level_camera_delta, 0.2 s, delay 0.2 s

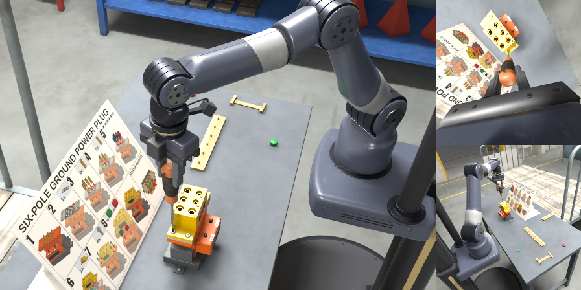R -61 767 744, 0 100 0, 77 0 -64, 31. Base. Camera 1893, 3 68 74, 100 -4 0

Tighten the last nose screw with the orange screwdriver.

R500504500500505500490 B500500500
